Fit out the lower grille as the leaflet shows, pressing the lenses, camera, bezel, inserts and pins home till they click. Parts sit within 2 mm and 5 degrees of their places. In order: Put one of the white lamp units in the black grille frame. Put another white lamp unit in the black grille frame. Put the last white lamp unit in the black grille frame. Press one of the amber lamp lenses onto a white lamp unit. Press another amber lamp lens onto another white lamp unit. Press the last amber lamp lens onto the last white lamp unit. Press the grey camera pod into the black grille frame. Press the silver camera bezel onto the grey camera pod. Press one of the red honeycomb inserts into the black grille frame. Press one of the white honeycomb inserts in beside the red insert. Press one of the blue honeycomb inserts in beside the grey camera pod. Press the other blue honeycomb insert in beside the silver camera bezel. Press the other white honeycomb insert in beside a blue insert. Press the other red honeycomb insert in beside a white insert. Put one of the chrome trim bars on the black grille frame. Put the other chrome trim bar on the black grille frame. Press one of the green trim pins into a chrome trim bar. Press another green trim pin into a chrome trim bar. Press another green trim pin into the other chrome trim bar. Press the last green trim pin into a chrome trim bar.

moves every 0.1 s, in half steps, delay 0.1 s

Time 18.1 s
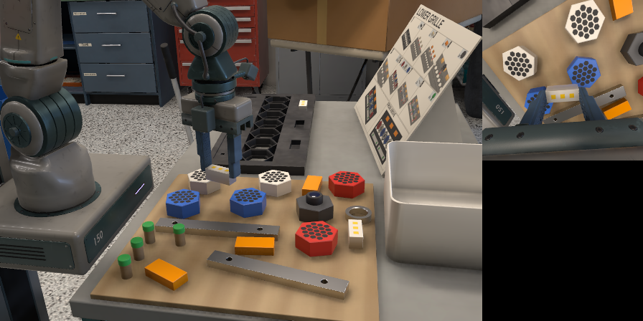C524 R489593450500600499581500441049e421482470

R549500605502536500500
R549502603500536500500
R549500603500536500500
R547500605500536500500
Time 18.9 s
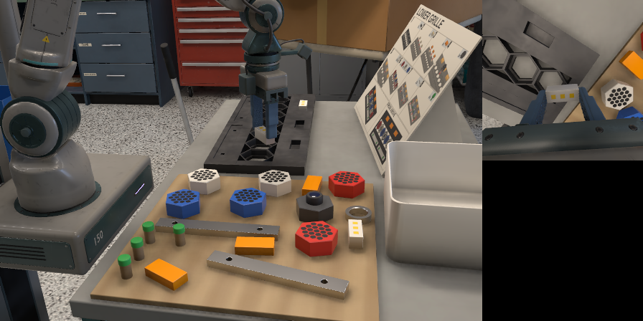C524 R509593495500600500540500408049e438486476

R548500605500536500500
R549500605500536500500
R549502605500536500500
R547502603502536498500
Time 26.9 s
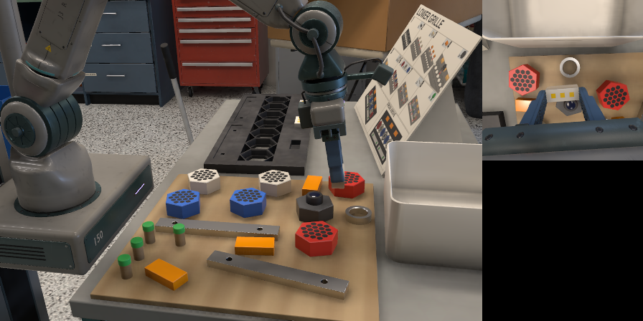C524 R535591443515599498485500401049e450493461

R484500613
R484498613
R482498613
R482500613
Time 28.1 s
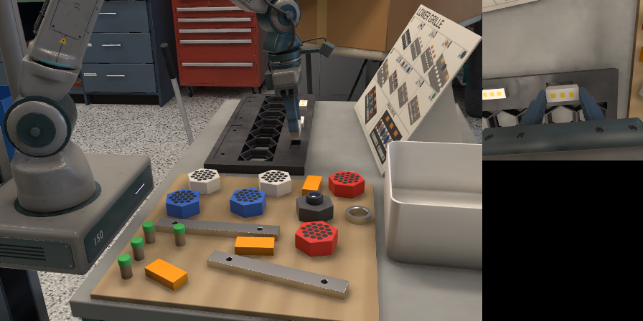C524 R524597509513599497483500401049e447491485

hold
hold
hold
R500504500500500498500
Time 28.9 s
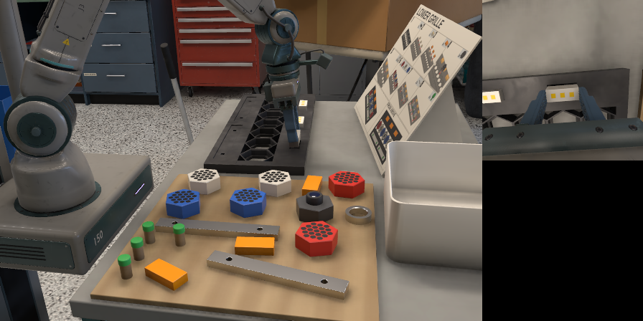C524 R524602509514599498483500401049e450492486

R500520500
R500514500
hold
hold
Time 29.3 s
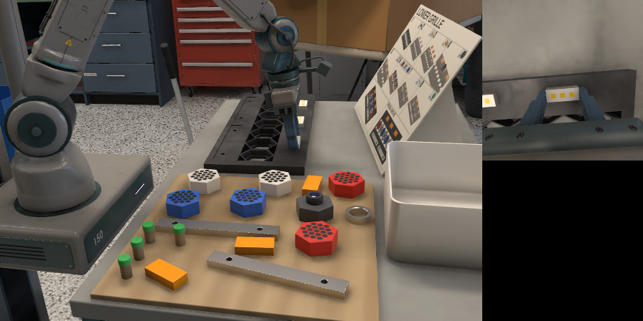C524 R524606510515599498483500401049e451493487

R500504500500500500510
hold
hold
hold
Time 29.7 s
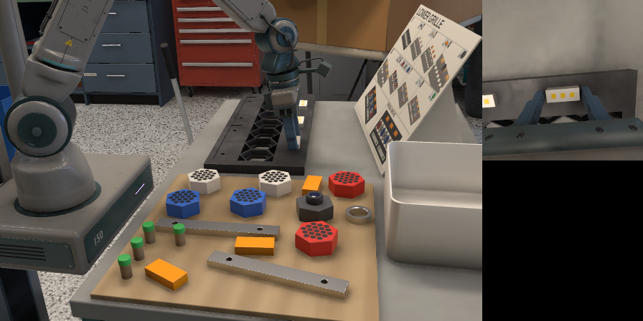C524 R524606510515599498483500401059e451493487

R499486496
R500462490500502502500
R502446465503504504500
R504452430503506508500
R507468403502506510511
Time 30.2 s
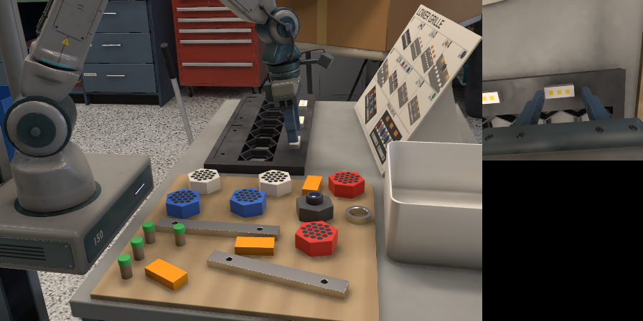C524 R524600507514599498482501402059e448491484

R509484393502506510500
R508494389501508508500
R508500387501508508500
R507504391502508510500
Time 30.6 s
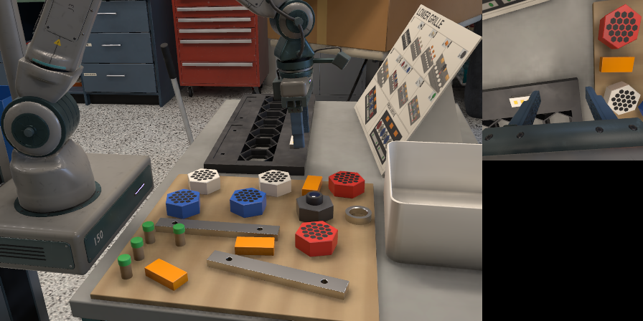C524 R526595485507600499477501403070e448490476

R507510395502508510500
R505518416501506508500
R503526449
R500526480498502502500
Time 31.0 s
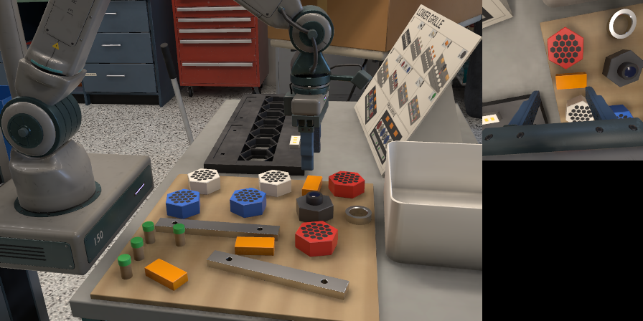C524 R528597464501600501472501404070e452493468

hold
R500504500
hold
hold
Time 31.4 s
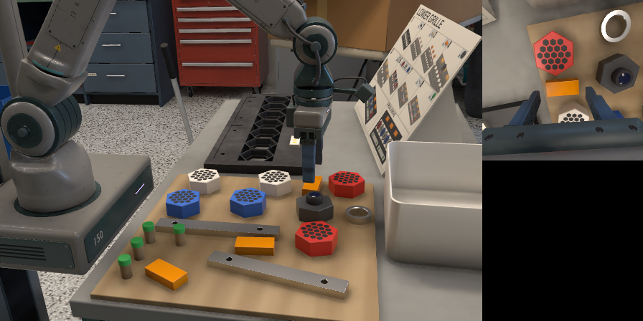C524 R528600461500600500471500404070e454495467

R500514500502500498500
R500530500
R500536500
R500530500
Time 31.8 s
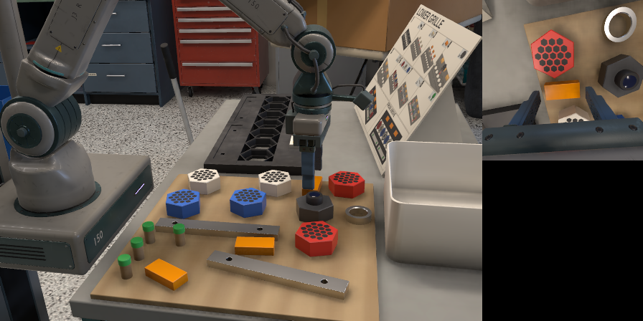C524 R528605461501600501471501404070e455495467

R498518500
R500508500
R500502500
hold
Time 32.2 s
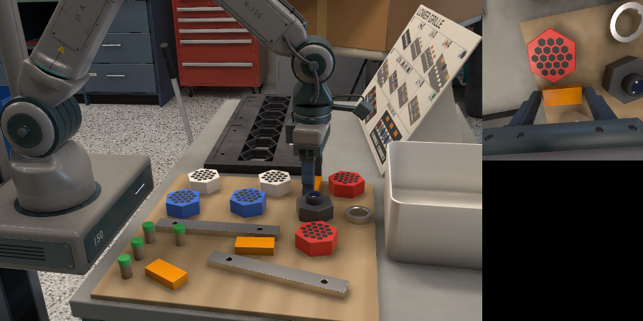C524 R528608461501600501471501404070e457497467

R500500500500500500460
R500500500500500500460
R500500500500500500490
R500500500500500500490
R500500500500500500490
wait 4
R500474500
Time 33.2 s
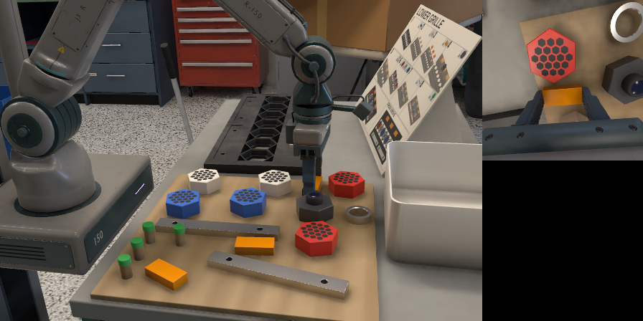C524 R528608461501600501471501404057e457497467

R499448506
R502432534
R506438566500498500500
R509460592500496500500
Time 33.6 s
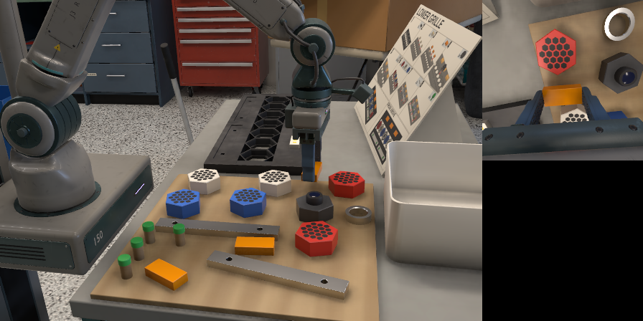C524 R528599464501600501471501404057e453494468

R509482604500496500500
R509496608500496502500
R507500608
R507500608500496500500
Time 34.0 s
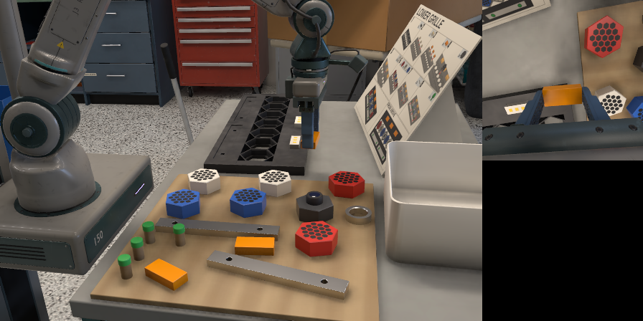C524 R529594484500600500473500404057e453493476

R508500610
R510500610500496500500
R510500610
R507500608502496500500
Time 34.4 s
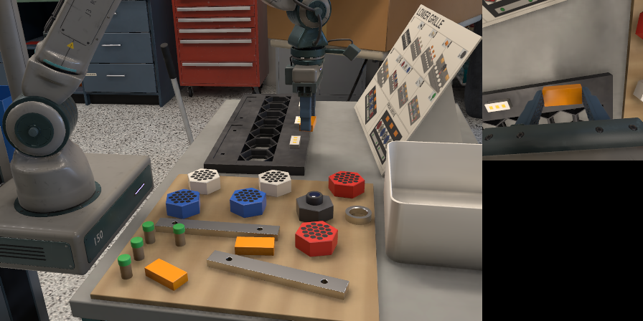C524 R531594508500600500476500403057e456496484

R507500608502496500500
R509500608500496500500
R510500610
R508500610500496498500
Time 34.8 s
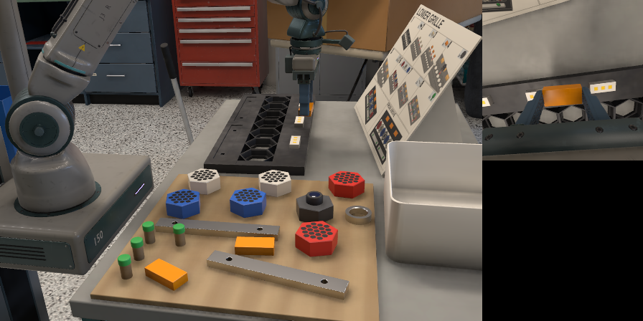C524 R532593531500600500478500402057e461500494

R507500608
R507500608500496500500
R507504608500496500500
R507512604
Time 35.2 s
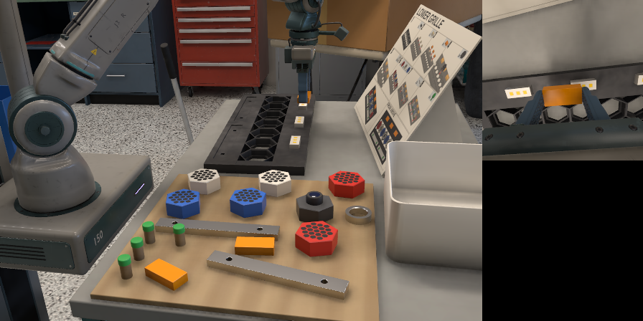C524 R534593554500600500481500402057e465508506

R507520592502496500500
R505530560
R503532528
R501520508
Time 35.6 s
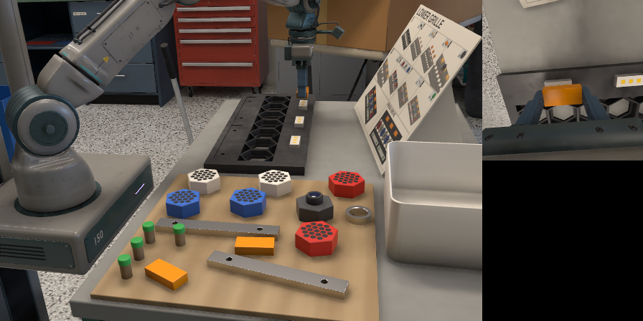C524 R535598573500600500483500401057e469519517

hold
R500502498
hold
hold
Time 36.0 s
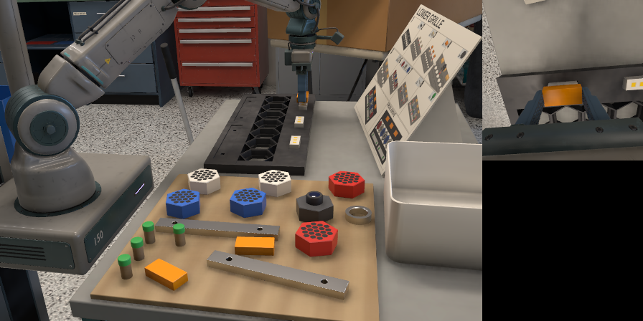C524 R535600574500600501483501401057e470521518

R500504498
R500510498
R500516498502500498500
R500518498
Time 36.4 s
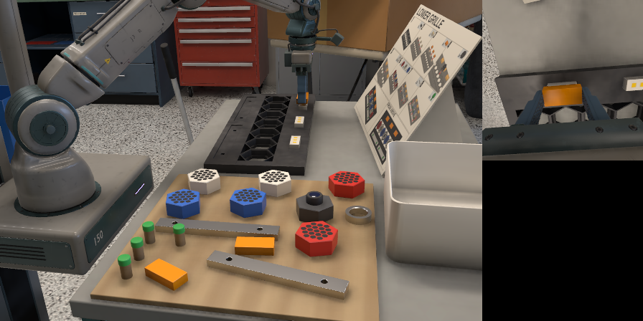C524 R535601573500600501483500401057e470521518

R500518498
R502522500
R500530500
R500540500
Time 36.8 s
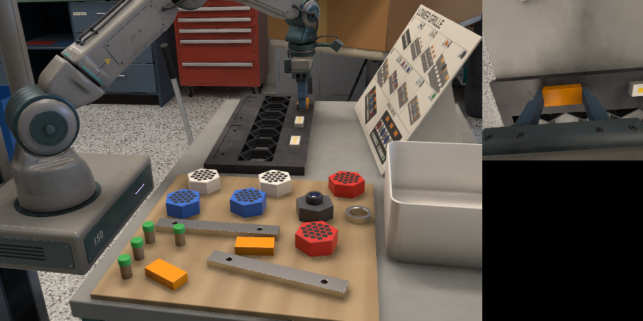C524 R535605573501600501483502401057e470521518

R500542500
R500538500
R500518498498500502500
R500500498
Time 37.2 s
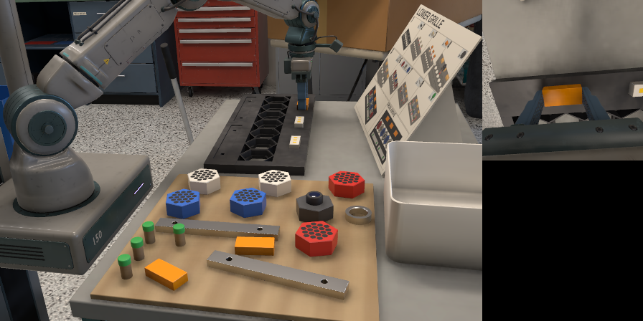C524 R535605573502600502483502402057e471522518

R500496498
hold
hold
R500496500498500502510
hold
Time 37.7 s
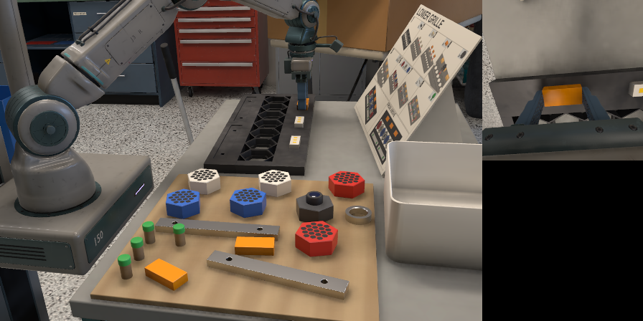C524 R535605573501600501483502402057e470521518

R498496498
R498500498
R497488492
R493468481500502500500
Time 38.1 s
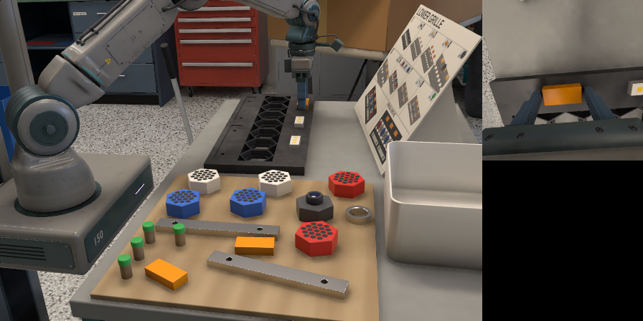C524 R535604573501600501483501401067e470521518

R482458457500506500500
R472464422500508500500
R464480401500508500473
R460490391500510500500
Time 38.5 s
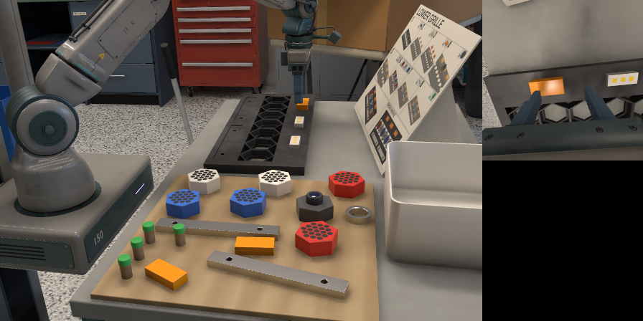C524 R532598564501600501480501402067e466512512

R458496392500510502500
R458498392500508502500
R458498392500508500500
R456498392500510500500
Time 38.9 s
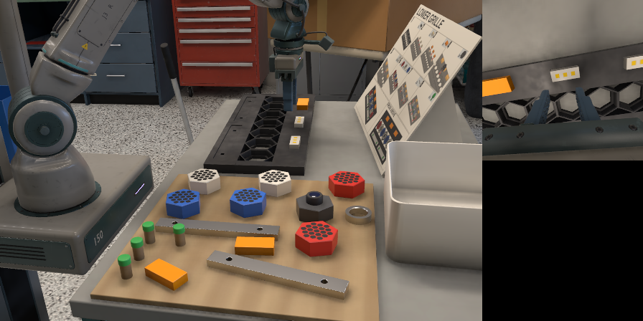C524 R524597541501600501473501404040e457499499

R458496392498510502500
R458498394498508502500
R458498394500508500500
R458498392500510500500
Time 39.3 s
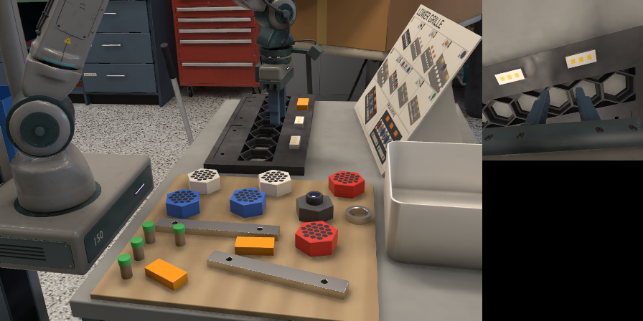C524 R515596519500600501467501406040e446491489

R458496392498510502500
R458498394498508502500
R458498394500508500500
R458498392500510500500
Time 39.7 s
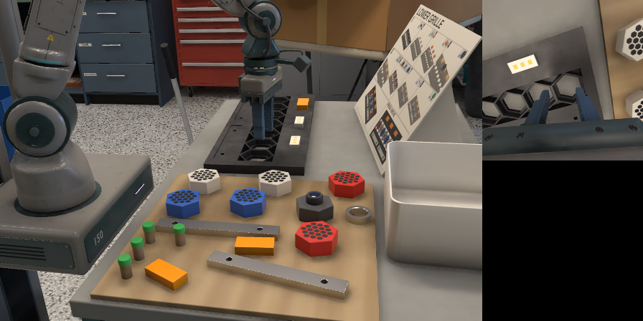C524 R506596496500600501461501408040e437486481

R458498392498510500500
R458498394498508500500
R458498394500508500500
R458498392500510502500
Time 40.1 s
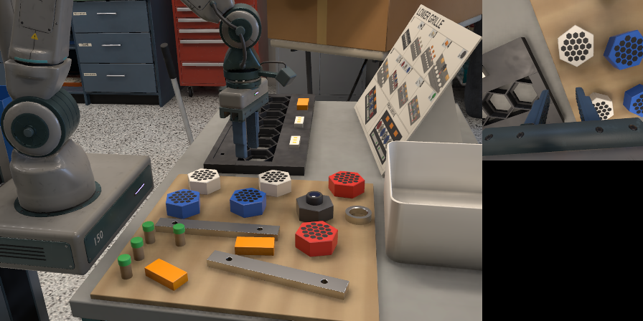C524 R498596473501600500455501411040e428483475

R458498392498510502500
R460498393498508500500
R458498394498508500500
R458498394500510500500
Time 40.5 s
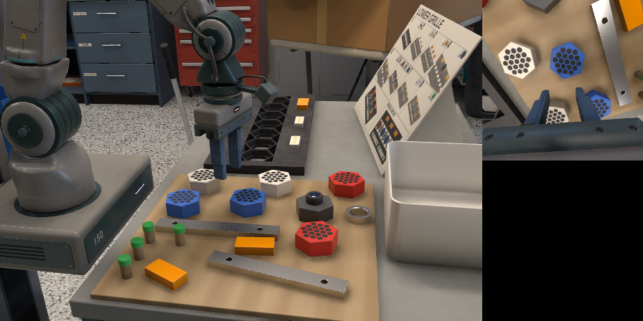C524 R489595450500600501449501414040e423482471

R458498394500510500500
R458498392498508500500
R458498392498508502500
R458498392498510502500
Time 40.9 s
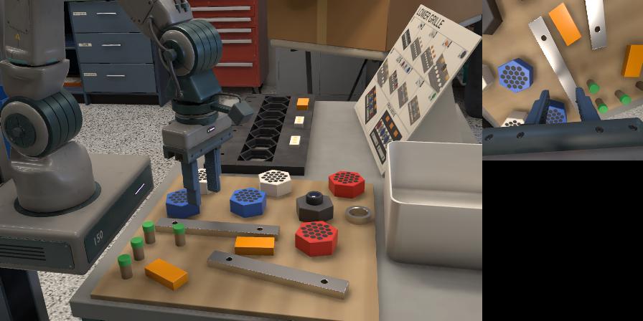C524 R480595428501600501444501417040e423482467

R459502396498510500500
R461506399498508500500
R467512419500506500500
R480522447500504500500
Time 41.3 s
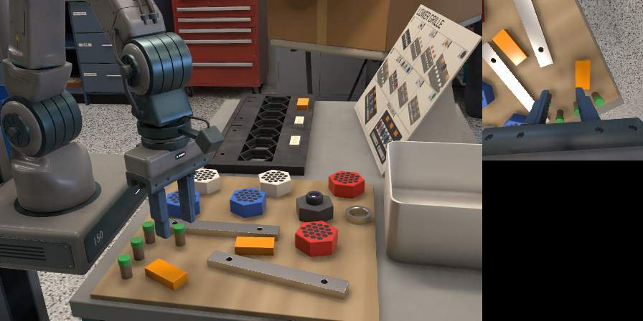C524 R472595405500600500438500421040e427484459

R489522475
R497512492
R500504500
hold
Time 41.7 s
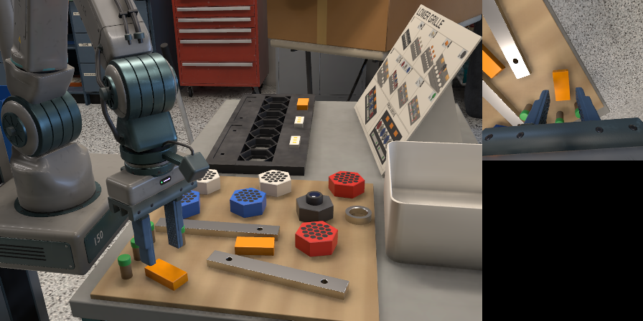C524 R469599398500600501437501422040e430486455

hold
hold
R500512500
R500524500
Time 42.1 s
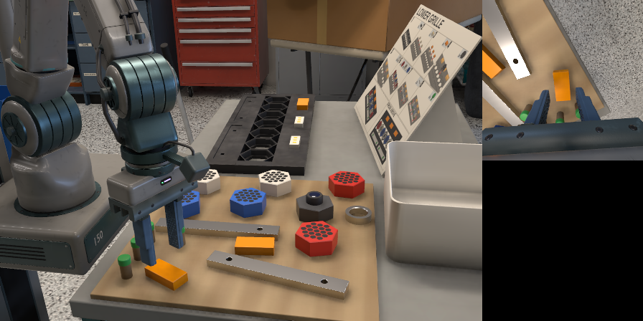C524 R469599398500600500437500422040e430486455

R500530500
R500528500
R500528500
R500524500498500500500
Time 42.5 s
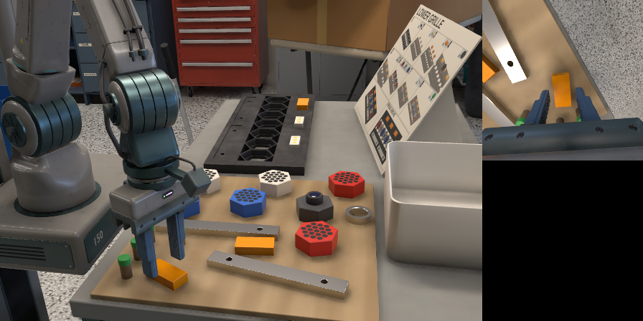C524 R469605398500600500437500422040e433488453

R500514500
R500506500
hold
hold
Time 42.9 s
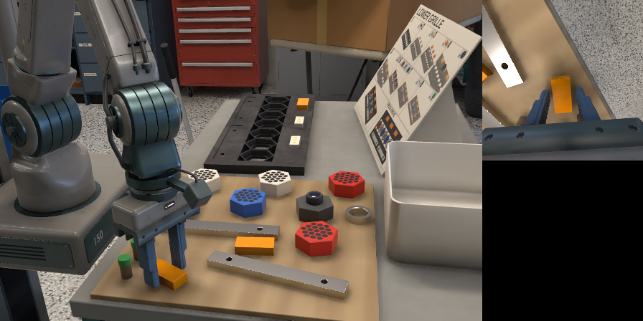C524 R470608398500600500437500422040e435488451

R500500500500500500460
hold
hold
hold
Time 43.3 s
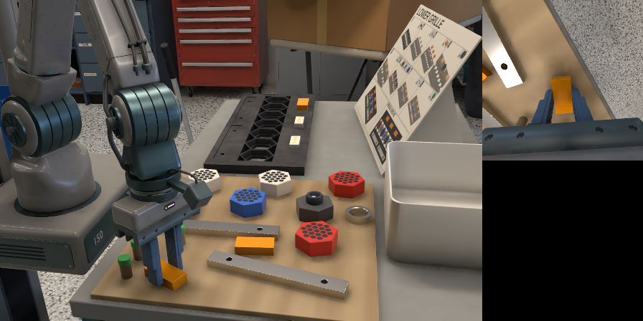C524 R470608398500600500437500422027e435489451

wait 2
R500472502
R503446508
R515438536500508498500
R531448568502516500500
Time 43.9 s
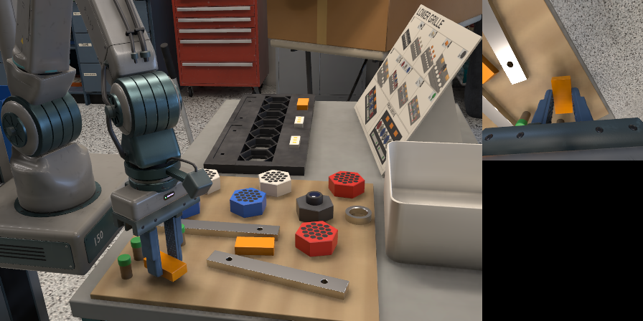C524 R470603399500600499437500422027e432487454

R541468592500520500500
R544486600500520500500
R545498604502522500500
R545500604502522500500
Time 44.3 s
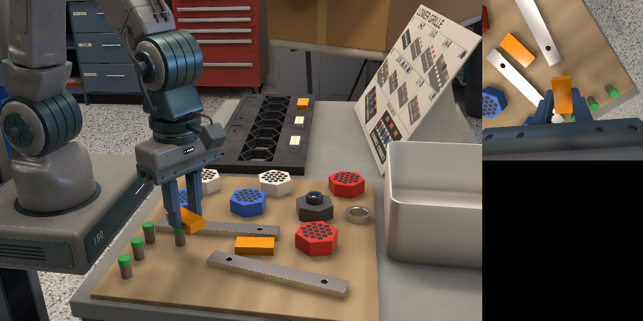C524 R477595416500600499428500431027e426483464

R546500606500522500500
R546500606500522500500
R547500603502524500500
R547500603502524498500
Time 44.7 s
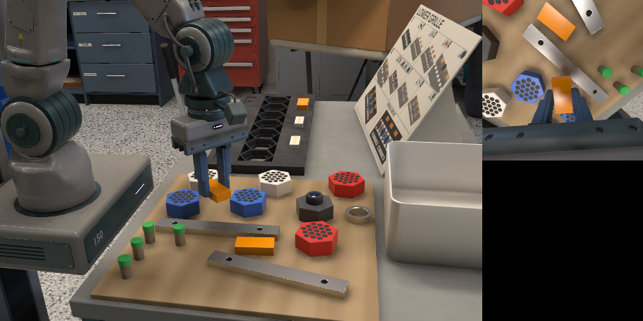C524 R486595438500600499417499444027e425482469

R545500604502522498500
R545500604502522500500
R545500604502522500500
R545500604500522500500
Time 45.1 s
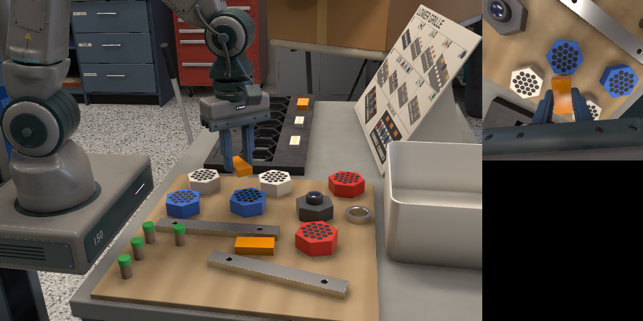C524 R496595460500600500409500458027e427483474

R546500606500522500500
R545500604500522500500
R545500604502522500500
R545500604502522498500
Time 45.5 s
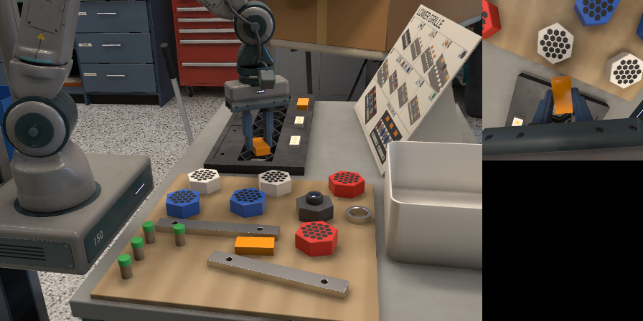C524 R505595482500600499404500473027e434485479

R545502604500522500500
R545500604500522500500
R545500604500522500500
R545500604502522498500
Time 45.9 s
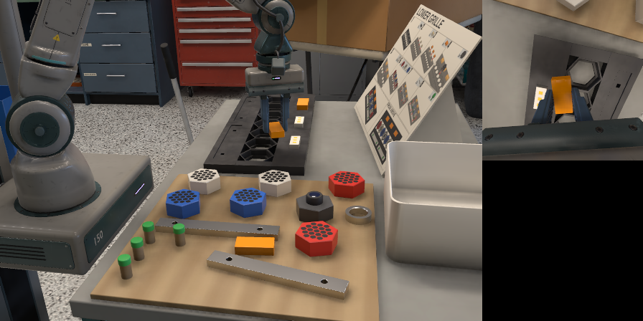C524 R514595505500600499401499489027e443489487

R545500604502522498500
R545502602502522500500
R544506600500522500500
R541510590500520500500
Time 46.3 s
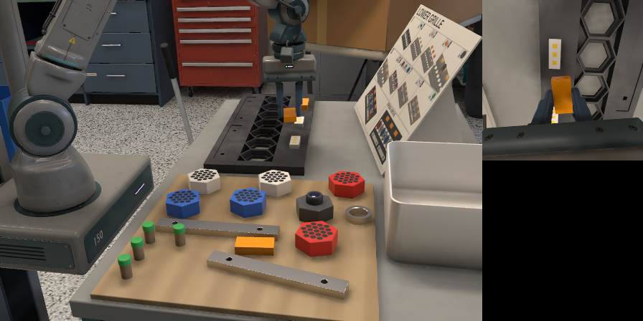C524 R524595527500600500400500506027e452496498

R528520564500514498500e532534531
R514526534502508498500e523522516
R506518511
hold
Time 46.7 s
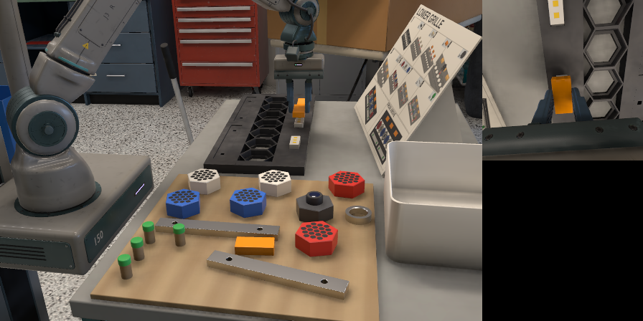C524 R530599541500600500401500517027e459503506

hold
hold
R498506498
R496512499
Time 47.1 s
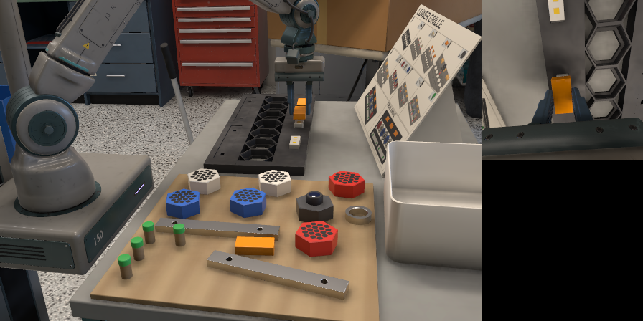C524 R530600541500600500401500517027e459503506

R496518499
R498520500
R500520500
R500520498
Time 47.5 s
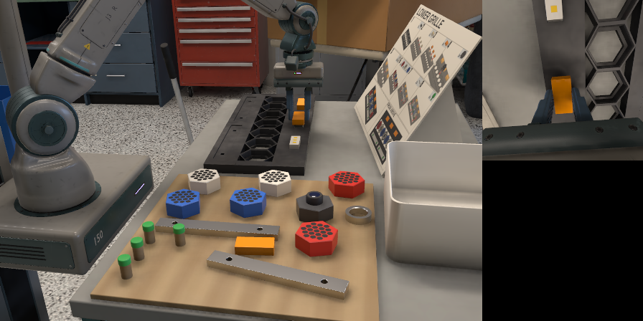C524 R529604541500600500401500517027e460504506

R500526498
R500534498
R500536498498500502500
R500532498
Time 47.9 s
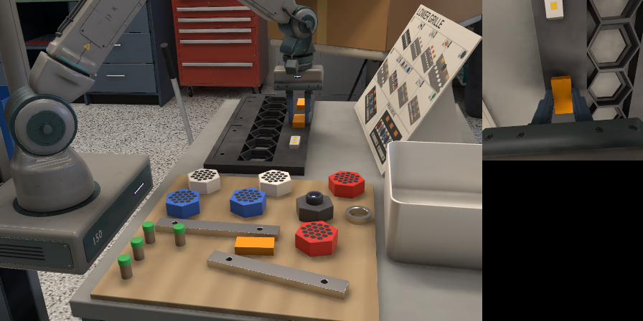C524 R530605541501600501401501517027e461505507

R498514498
R498498498
R498494498
hold
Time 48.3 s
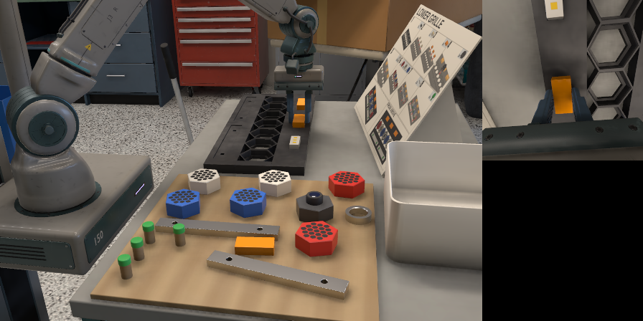C524 R530605541500600501401500517027e460505507

hold
R500494498498500500510
hold
hold
hold
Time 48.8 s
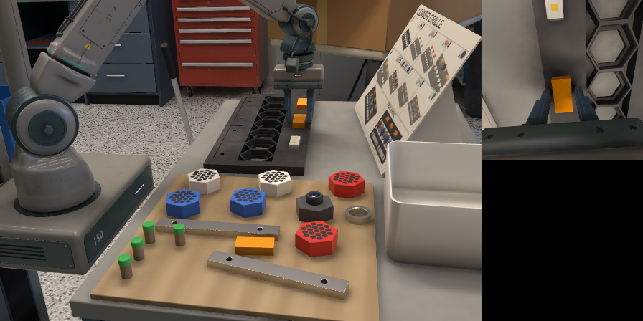C524 R530604541501600500401501517037e460504507

R497488494
R496464487
R491452463
R483460430
